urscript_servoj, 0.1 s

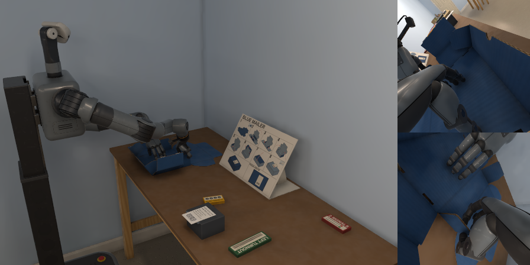R joints 57 28 -73 71 65 -49 -47, 645 -36 845, 36 -29 -88, -3 94 -33, 4, tips 17 31 108, 25 59 109, 6 44 75, -13 40 66. L joints 10 21 -20 96 54 -73 -64, 511 122 816, 13 -1 -99, -11 99 -3, 96, tips 17 12 121, 29 -102 125, 6 -107 124, -18 -107 121. Torso joints 743. Base. Camera -111 -1750 1759, 40 83 -38, 90 -44 -2
servoj([0.9974, 0.4800, -1.2738, 1.2306, 1.1264, -0.8494, -0.8143]) # right
rq_move(243) # right
set_thumb([0.017, 0.031, 0.108]) # right
set_index([0.025, 0.059, 0.109]) # right
set_middle([0.006, 0.044, 0.075]) # right
set_ring([-0.013, 0.040, 0.066]) # right
servoj([0.1796, 0.3607, -0.3547, 1.6681, 0.9369, -1.2666, -1.1255]) # left
rq_move(0) # left
set_thumb([0.017, 0.012, 0.121]) # left
set_index([0.029, -0.102, 0.125]) # left
set_middle([0.006, -0.107, 0.124]) # left
set_ring([-0.018, -0.107, 0.121]) # left
set_torso([0.743])
set_base([0.000, 0.000, 0.0000])

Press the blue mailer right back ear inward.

servoj([1.0033, 0.4664, -1.2723, 1.2036, 1.1407, -0.8474, -0.8327]) # right
rq_move(254) # right
set_thumb([0.017, 0.033, 0.108]) # right
set_index([0.025, 0.054, 0.109]) # right
set_middle([0.006, 0.044, 0.074]) # right
servoj([0.1853, 0.3540, -0.3744, 1.6223, 0.9128, -1.2453, -1.1354]) # left
rq_move(27) # left
set_thumb([0.019, 0.007, 0.122]) # left
set_index([0.028, -0.090, 0.127]) # left
set_middle([0.006, -0.108, 0.124]) # left
set_torso([0.742])
set_base([0.000, 0.000, 0.0006])
